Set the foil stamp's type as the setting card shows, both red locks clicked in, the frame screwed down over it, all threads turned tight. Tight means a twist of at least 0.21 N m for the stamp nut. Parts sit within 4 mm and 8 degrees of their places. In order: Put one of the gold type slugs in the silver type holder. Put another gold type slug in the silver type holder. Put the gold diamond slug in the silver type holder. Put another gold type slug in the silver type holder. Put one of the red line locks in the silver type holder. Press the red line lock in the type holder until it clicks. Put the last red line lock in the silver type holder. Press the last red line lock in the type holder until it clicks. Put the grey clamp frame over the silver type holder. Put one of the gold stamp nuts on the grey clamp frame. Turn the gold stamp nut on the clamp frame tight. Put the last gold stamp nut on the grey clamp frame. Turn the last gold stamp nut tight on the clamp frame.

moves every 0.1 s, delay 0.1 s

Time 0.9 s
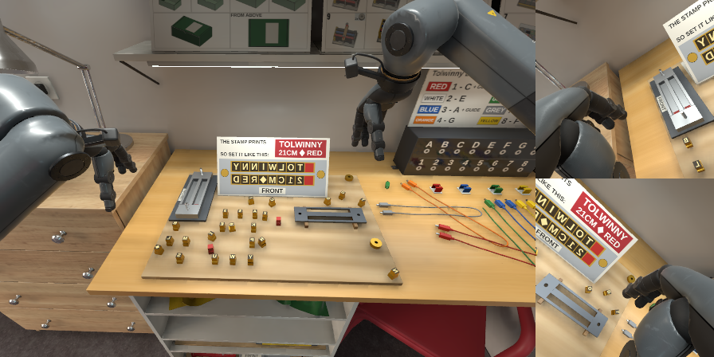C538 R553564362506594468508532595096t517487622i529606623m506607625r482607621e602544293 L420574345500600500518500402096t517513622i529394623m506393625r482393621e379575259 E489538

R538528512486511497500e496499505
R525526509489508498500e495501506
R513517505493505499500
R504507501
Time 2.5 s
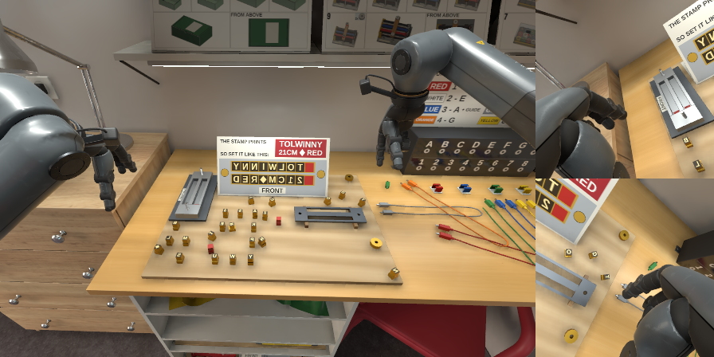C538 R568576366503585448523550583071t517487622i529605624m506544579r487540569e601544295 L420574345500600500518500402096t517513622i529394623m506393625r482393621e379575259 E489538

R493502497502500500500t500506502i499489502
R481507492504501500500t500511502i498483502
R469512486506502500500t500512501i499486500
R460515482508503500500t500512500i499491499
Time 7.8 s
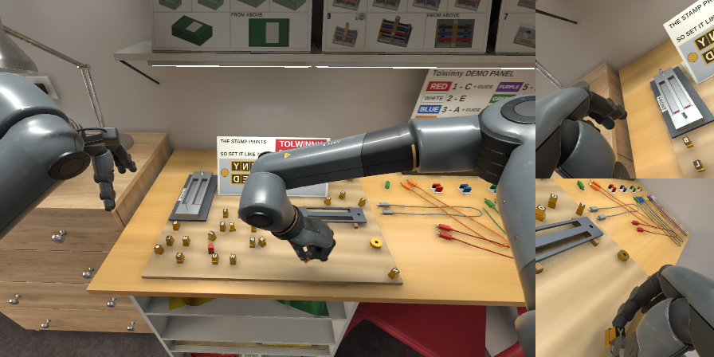C538 R520615332498600500599502510000t516536623i525559624m506544566r487540559e572533313 L420574345500600500518500402096t517513622i529394623m506393625r482393621e379575259 E489538

R548502492499540500500
R547502492499540500500
R546502492499540499500m500501499r500501499
R546503492499540499500
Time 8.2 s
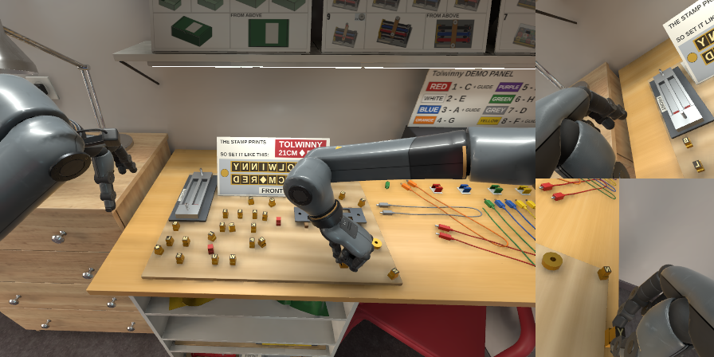C538 R541616328498600500587502451000t516536623i525559624m506544564r487541557e587534305 L420574345500600500518500402096t517513622i529394623m506393625r482393621e379575259 E489538

R539505493500535500500
R529507495500526500500
R517505497500515500500
R506502499500506500500
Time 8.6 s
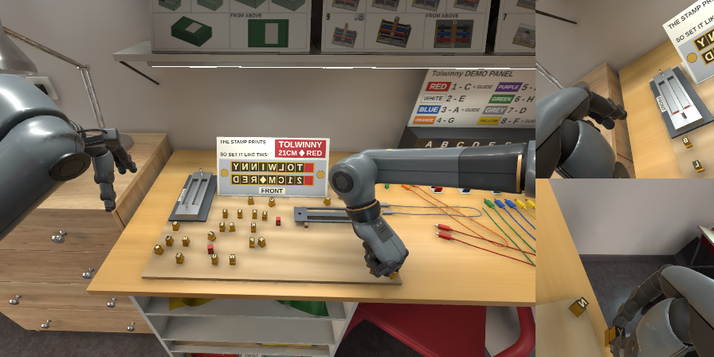C538 R556618326499600500556501417000t516536623i525559624m506545564r487542557e599536295 L420574346500600500518500402096t517513622i529394623m506393625r482393621e379575259 E489538

hold
hold
hold
R501497500e498494501 L501497499
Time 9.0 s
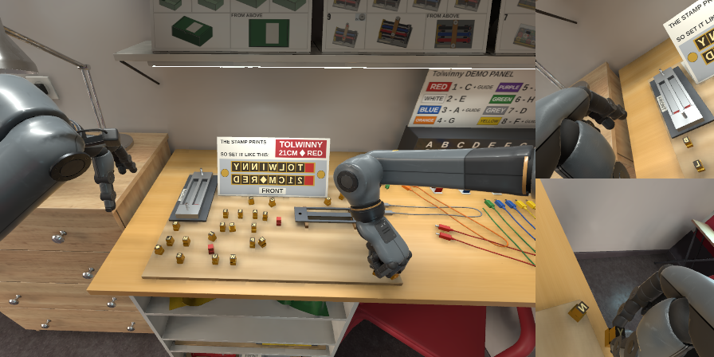C538 R557618325498600500553501415000t516536623i525559624m506545564r487542557e600536294 L420574345500600500518500402096t517513622i529394623m506393625r482393621e379575259 E489538

R500490500e498488501 L500490500e500491500
R499482500e499482501 L499482500e500483500
R500476499e500478500 L500476499e500478501
R500473500e500477499 L501473499e500476502
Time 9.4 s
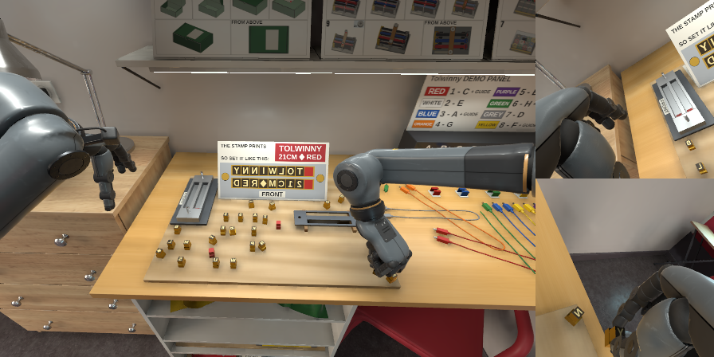C538 R557618326499600500554501416000t516536623i525559624m506545564r487542557e600536294 L420573345500600500518500402096t517513622i529394623m506393625r482393621e379577259 E489538

R500476500e500479499 L500475500e500478502
R500481500e500482500 L500481500e500481500
R500484500e500482501 L500485500e500483498
R500488500e499484502 L500489500e500485497
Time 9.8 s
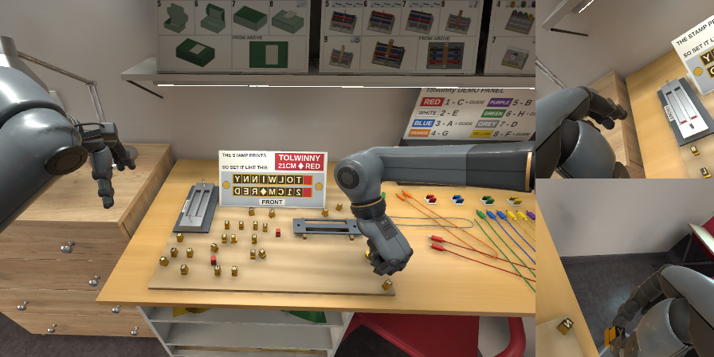C538 R557617326498600500554501416000t516536623i525559624m506545564r487542557e600536294 L420572345500600500518500402096t517513622i529394623m506393625r482393621e379575260 E489538

hold
hold
hold
hold
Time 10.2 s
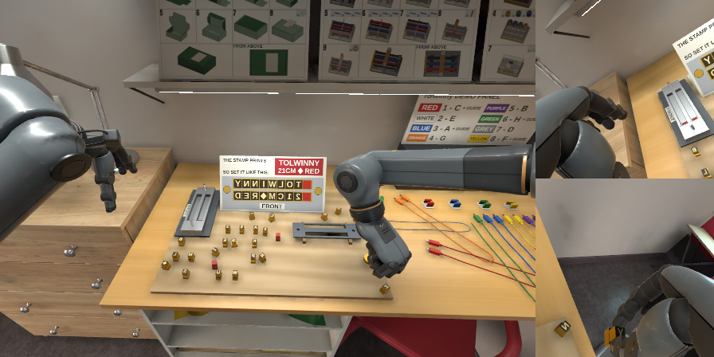C538 R557619326498600500554501416000t516536623i525559624m506545564r487542557e600536294 L420574345500600500518500402096t517513622i529394623m506393625r482393621e379576259 E489538

hold
B500500501
B501500507
B501500516
B502500527
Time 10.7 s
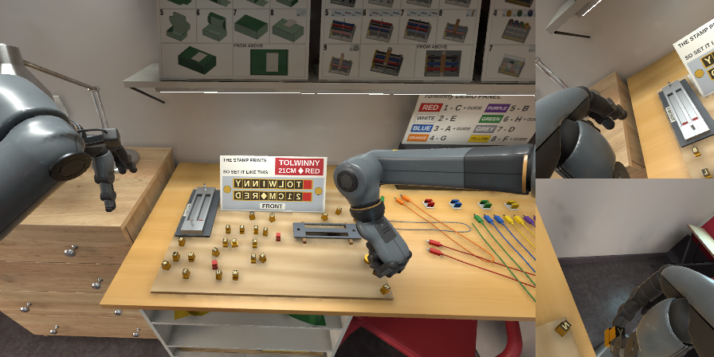C538 R557618326498600500554501416000t516536623i525559624m506545564r487542557e600535294 L420574345500600500518500402096t517513622i529394623m506393625r482393621e379575259 E489538

R498500500 L498500499 B503500536
L497500499 B504500544
B504500552
R499499500 B504500558
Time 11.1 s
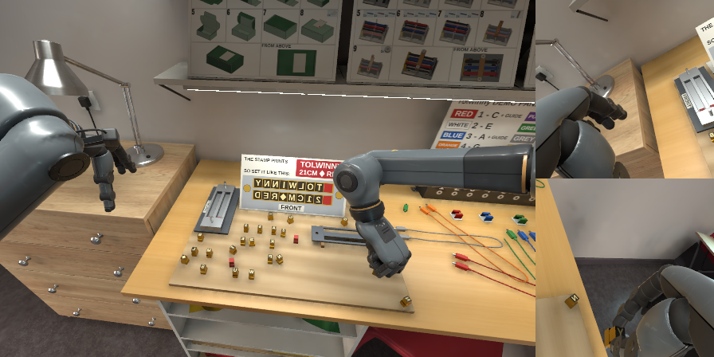C538 R557619326498600500554501416000t516536623i525559624m506545564r487542557e600535294 L420574345500600500518500402096t517513622i529394623m506393625r482393621e379575259 E489538

L499500499 B505500564
B506500569
B506500575
R499500501 B506501578
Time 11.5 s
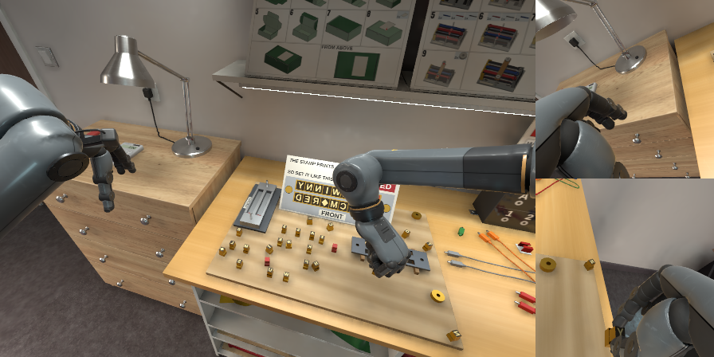C538 R557618326498600500554501416000t516536623i525559624m506545564r487542557e600535295 L420574345500600500518500402096t517513622i529394623m506393625r482393621e379576259 E489538

B506501581
B506501582
B507501582
B507501580
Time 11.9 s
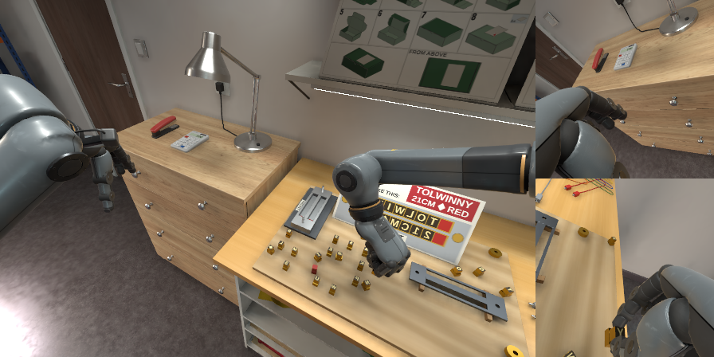C538 R557619326498600500554501416000t516536623i525559624m506545564r487542557e600536294 L420574345500600500518500402096t517513622i529394623m506393625r482393621e379575259 E489538

B506501578
Rt504511497r500501500 B506501575
B506501570
R500499499 B505501564
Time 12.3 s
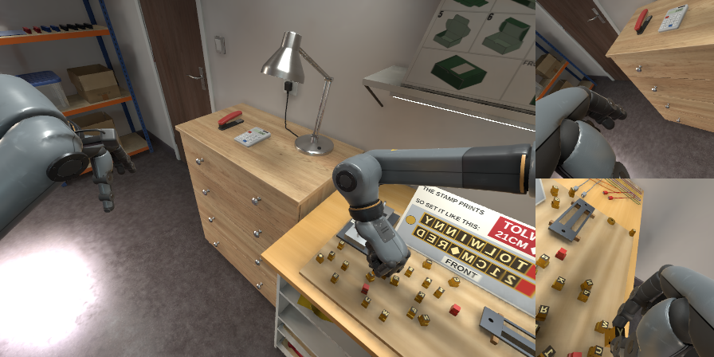C538 R557619326498600500554501416000t516536623i525559624m506545564r486542557e600536294 L420574345500600500518500402096t517513622i529394623m506393625r482393621e379575259 E489538

B504501558
B504501552
R501500499 B504500544
R501500499 L501500500 B503500535
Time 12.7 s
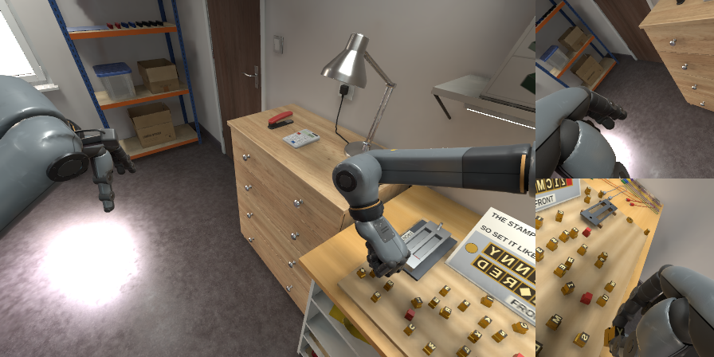C538 R557618326499600500554501416000t517536623i525559624m506545564r486543557e600536295 L420574345500600500518500402096t517513622i529394623m506393625r482393621e379576259 E489538

B502500527
L502499500 B501500518
R502499499 L502499500 B500500509
L502499500 B503500496
